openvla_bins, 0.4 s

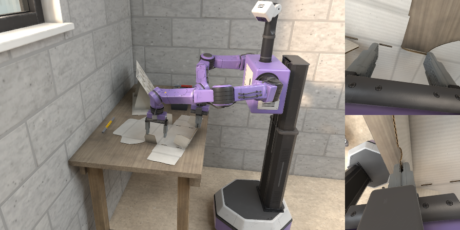R 144 58 1584, -8 95 32, -95 -16 25, 5. L -84 95 1488, -5 90 44, -96 -16 21, 86. Base. Camera 801, 0 -90 -43

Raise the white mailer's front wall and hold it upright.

128 128 128 128 128 128 1 136 105 125 133 131 125 232 128 128 128
